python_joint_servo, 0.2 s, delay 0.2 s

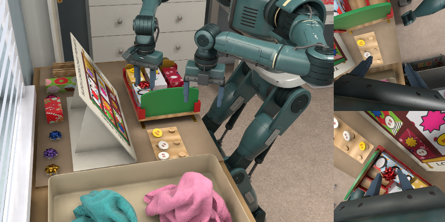R joints 91 -2 -97 62 -85 85 20, 509 58 145, -1 0 -100, 69 -72 -1, 44. L joints 92 63 -90 117 -87 92 109, 398 270 181, -2 1 -100, -83 56 2, 90. Torso joints 359. Base. Camera 898 1141 817, -33 -76 -56, -92 38 4
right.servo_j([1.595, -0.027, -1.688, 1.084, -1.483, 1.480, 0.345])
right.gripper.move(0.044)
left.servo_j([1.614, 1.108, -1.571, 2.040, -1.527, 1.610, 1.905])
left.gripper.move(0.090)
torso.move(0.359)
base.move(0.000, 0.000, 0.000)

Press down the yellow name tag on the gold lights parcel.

right.servo_j([1.588, -0.026, -1.694, 1.085, -1.495, 1.468, 0.346])
right.gripper.move(0.038)
left.servo_j([1.613, 1.106, -1.572, 2.037, -1.529, 1.612, 1.904])
